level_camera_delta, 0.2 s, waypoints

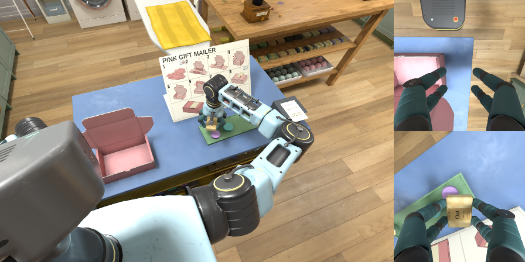R 78 743 544, 1 100 3, -99 1 15, 41, tips 19 -28 131, 19 29 131, -19 28 131, -19 -29 131. L -412 689 303, 0 100 0, -94 0 -35, 46, tips 19 31 131, 19 -31 131, -19 -31 131, -19 31 131. Base. Camera 1627, 2 83 56, 100 -2 0

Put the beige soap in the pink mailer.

R431495469499489500486t500510498i500485496m500485496r500514497 L499500499500499500501t500500500i500499500m500500500r500500500 B500501500
